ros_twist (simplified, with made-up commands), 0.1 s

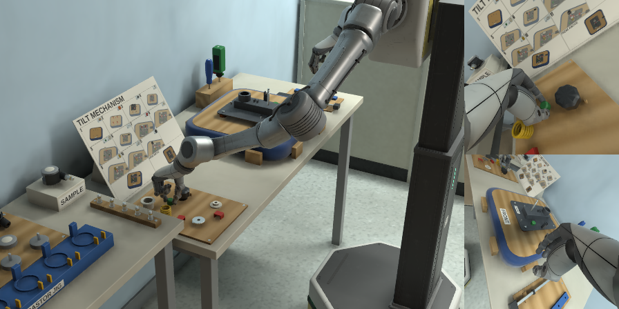R 404 -258 180, 1 0 -100, 76 65 1, 26, tips 15 29 134, 26 71 135, 6 72 135, -11 43 71. L 555 591 26, 0 0 -100, -100 -9 0, 7, tips 16 -34 134, 17 -66 135, 7 -47 75, -11 -44 67. Base. Camera -458 1999 1116, 43 -77 -48, -87 -49 0

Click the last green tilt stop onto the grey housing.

right_twist: {linear: {x: 0.000, y: 0.000, z: 0.000}, angular: {x: 0.00, y: 0.00, z: 0.00}}
right_gripper: {position: 0.026}
right_thumb: {thumb_x: 0.000, thumb_y: 0.000, thumb_z: 0.000}
right_index: {index_x: 0.000, index_y: 0.000, index_z: 0.000}
right_middle: {middle_x: 0.000, middle_y: 0.000, middle_z: 0.000}
right_ring: {ring_x: 0.000, ring_y: 0.000, ring_z: 0.000}
left_twist: {linear: {x: -0.001, y: -0.028, z: 0.089}, angular: {x: 0.00, y: 0.00, z: 0.00}}
left_gripper: {position: 0.000}
left_thumb: {thumb_x: 0.000, thumb_y: 0.000, thumb_z: 0.000}
left_index: {index_x: 0.000, index_y: 0.000, index_z: 0.000}
left_middle: {middle_x: 0.000, middle_y: -0.001, middle_z: -0.018}
left_ring: {ring_x: 0.000, ring_y: -0.005, ring_z: -0.011}
cmd_vel: {linear: {x: 0.000, y: 0.000}, angular: {z: 0.00}}
